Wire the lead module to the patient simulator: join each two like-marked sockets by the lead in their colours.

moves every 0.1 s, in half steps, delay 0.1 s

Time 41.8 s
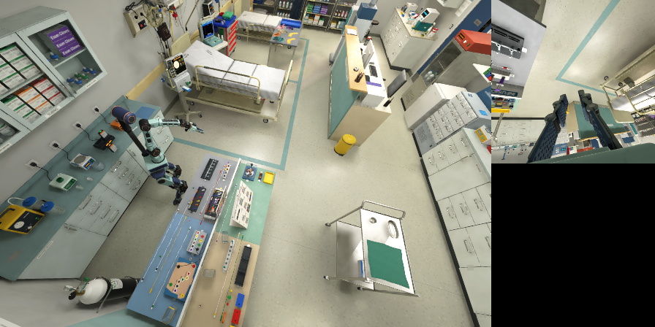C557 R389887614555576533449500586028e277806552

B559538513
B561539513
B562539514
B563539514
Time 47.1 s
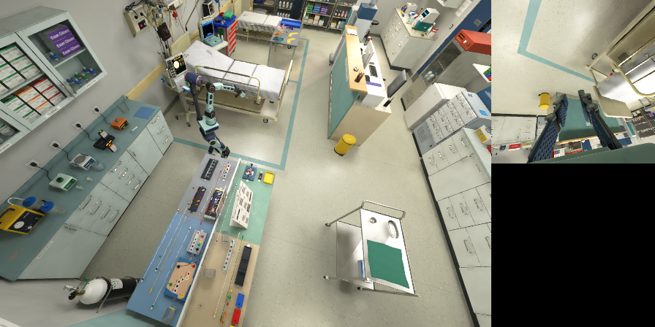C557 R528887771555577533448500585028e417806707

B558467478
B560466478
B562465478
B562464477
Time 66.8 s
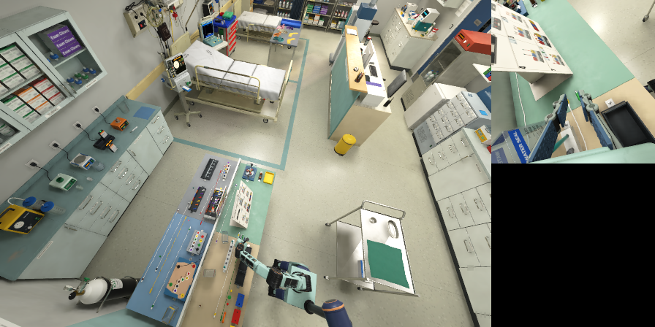C557 R515947324514582556589514457028e561838242

R509544519515480477500e464544482
R505544514512482480500e467542485
R504538509508484486500e473538484
R503532505507488489500
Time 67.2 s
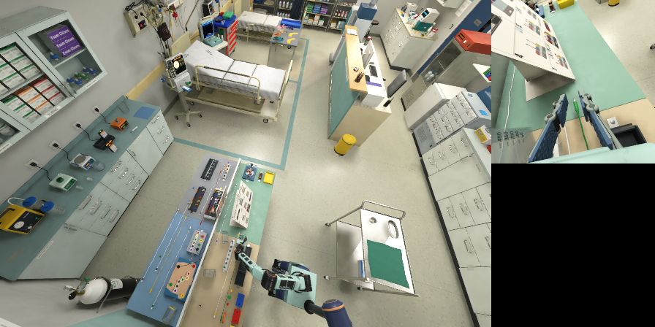C557 R517956328518574565596503471028e554847239

R502522501504494493500
R500514500501498496500
hold
hold
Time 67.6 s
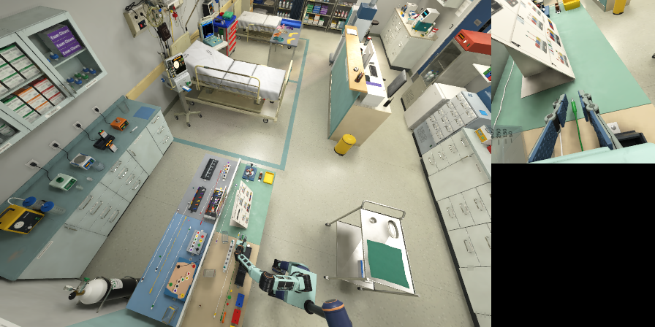C557 R517960328518572567597500474028e552850238

hold
R497510497500500500490
R494522492
R489534489
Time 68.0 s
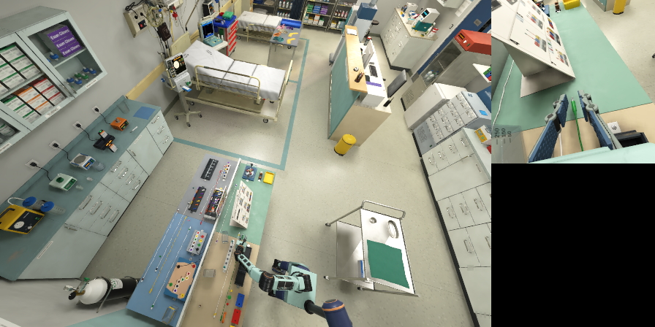C557 R516961327518572567597500474023e552851238

R487540488
R488540490
R493536494
R497526497
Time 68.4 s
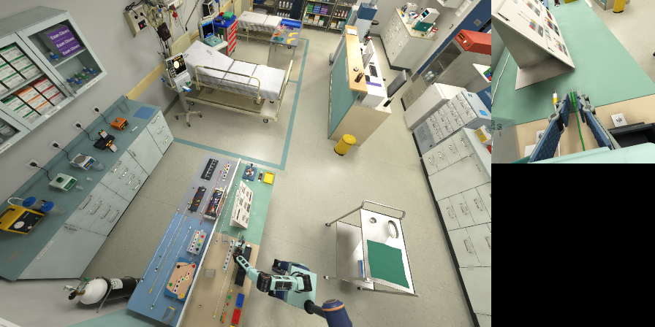C557 R514970325519572567596500474018e549857237

R500516500
R500512500
R500512500500498500491
R500512500498498499491
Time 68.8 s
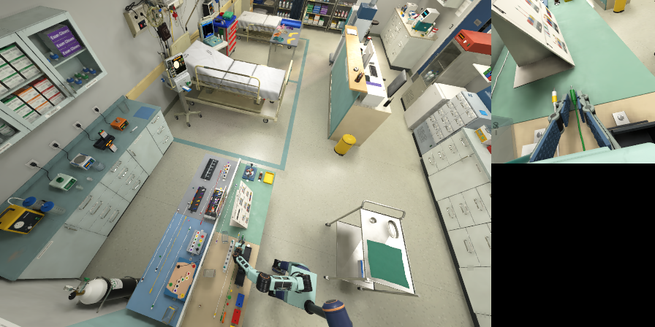C557 R514971325518571568597500474018e548859237

R500512500498500501491
R502512499498500501487
R502512499
hold
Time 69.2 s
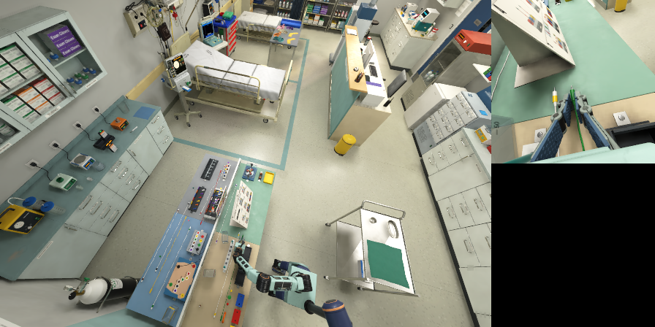C557 R514971325517571568597501474010e548859237

hold
hold
Re499502510
Re503494526
R502512499498500499500e506490537
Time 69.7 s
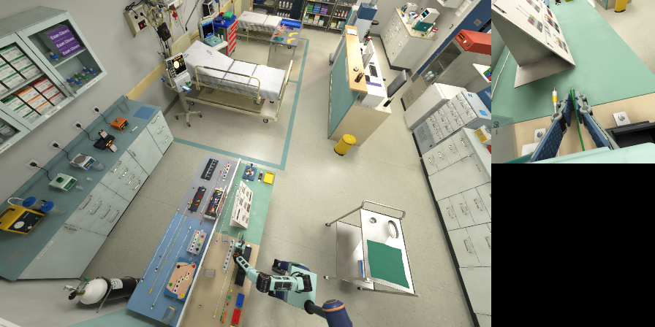C557 R514971325518571568597501475010e548858238

Re509488542
R502510501e508490538
R502506501e506492522
R502496499
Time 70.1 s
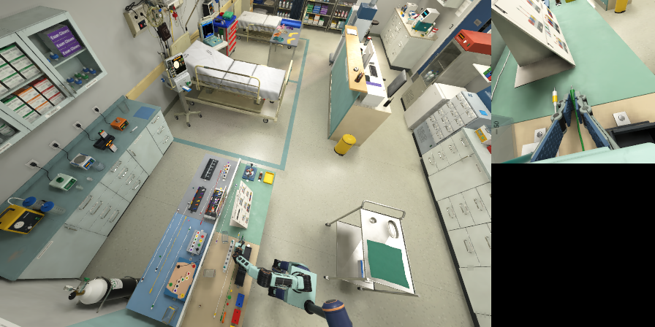C557 R514971325518571568597500475010e550856244

R502480499
R499458496
R496442491
R494430484
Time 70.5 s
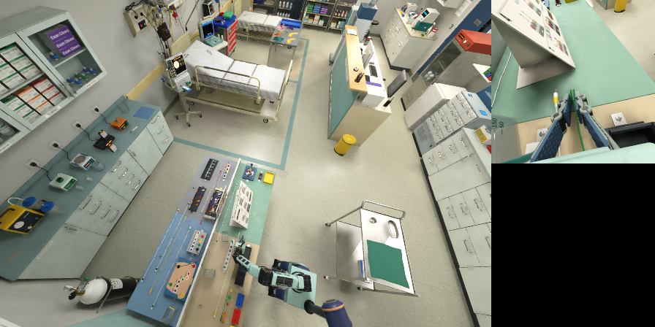C557 R514967325517572567597500475010e552852245

R492418477
R490410468
R488410459
R486412453
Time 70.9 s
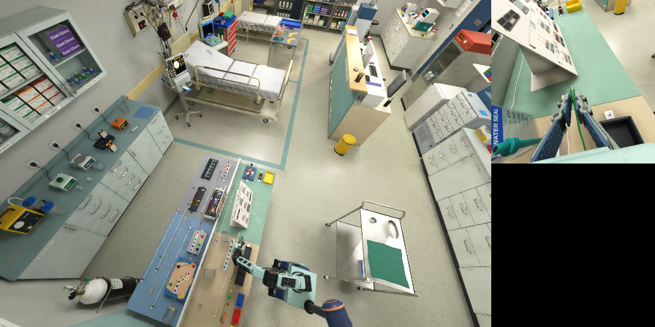C557 R512949319517572567597501475010e559841242

R481414447
R480414443
R480416438
R480418438
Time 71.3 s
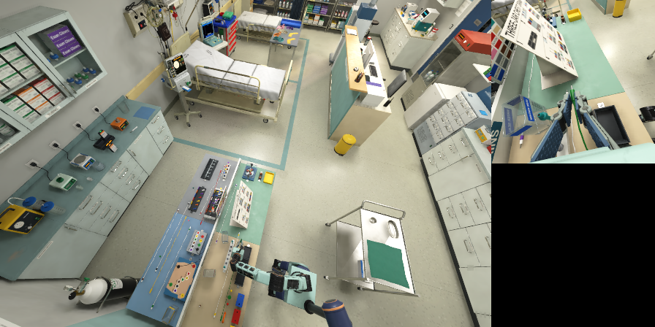C557 R508928306517572567597500475010e568830236

R476420435
R477420433
R479422432501502502500
R479424432501500504500
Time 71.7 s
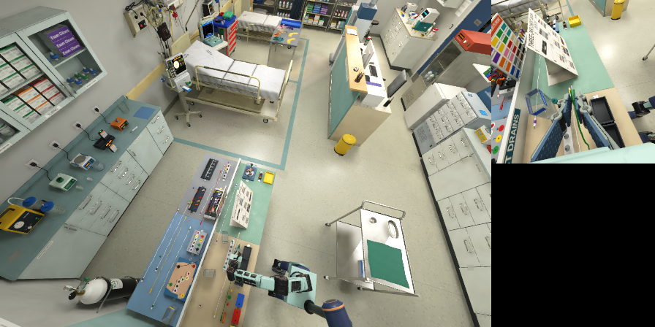C557 R504912294517572567597500475010e571827232

R480424430500498508500
R480426430501498513500
R482426429501496519500
R480426428502494523500
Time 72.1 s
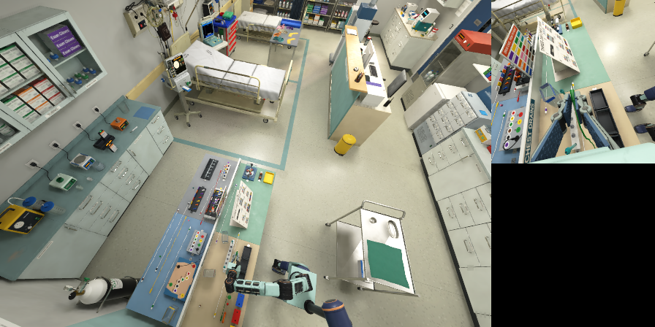C557 R499895278512573567597507476010e577823228

R483426427501494525500
R481428426501494527500
R481428424500494529500
R481430426500494529500
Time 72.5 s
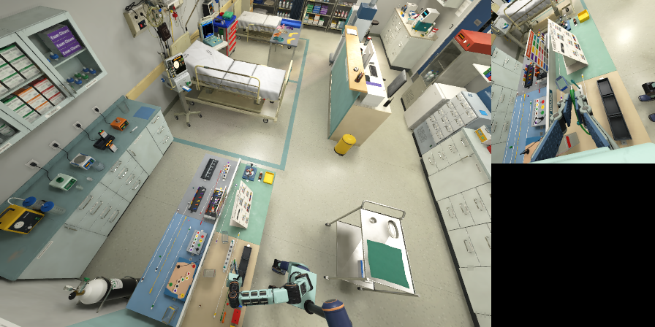C557 R495878262494573568595526480010e586817223

R480430422502494530500
R482430422502494530500
R481430420500492529500
R480432422501492527500
